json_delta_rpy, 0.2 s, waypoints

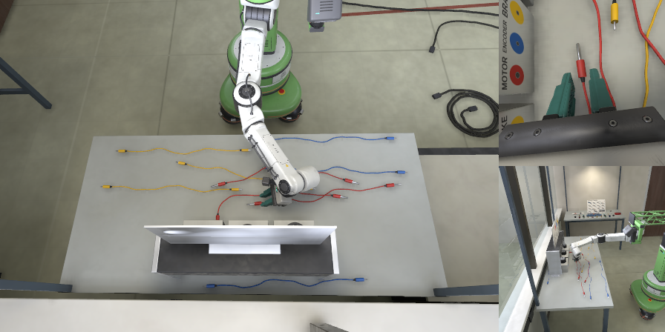R 986 -1 41, 6 -57 -82, -99 -10 0, 24. Base. Camera 1330 -15 1181, -39 -3 -92, 1 100 -4

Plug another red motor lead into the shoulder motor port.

{"arm": {"position": {"x": 1.5, "y": -15.2, "z": -15.1}, "rotation": {"roll": 0.0, "pitch": 0.0, "yaw": -0.4}}, "base": {"forward": 0.0, "left": 0.1, "turn_left": 0.0}}
